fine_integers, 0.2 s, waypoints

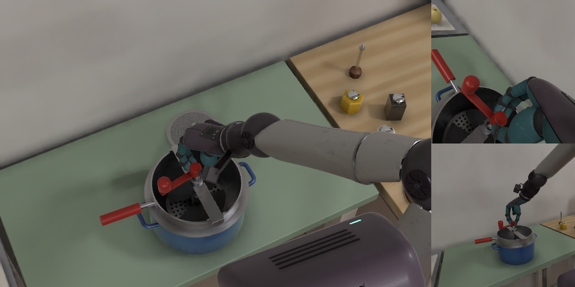R 465 236 186, 0 10 -100, 72 69 7, 16, tips 15 30 124, 24 61 125, 6 61 125, -10 43 56, -22 42 51. Camera -263 298 1364, 55 -8 -83, -12 -99 1
46538,23570,18591,-12109,-28549,-1370,1572,1502,3033,12435,2420,6091,12517,614,6121,12523,-1027,4286,5563,-2189,4193,5087

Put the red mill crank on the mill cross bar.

46510,23433,18110,-12029,-28296,-978,71,1682,4447,12033,2250,5242,12220,580,5571,12293,-1041,4313,5524,-2145,4192,5090
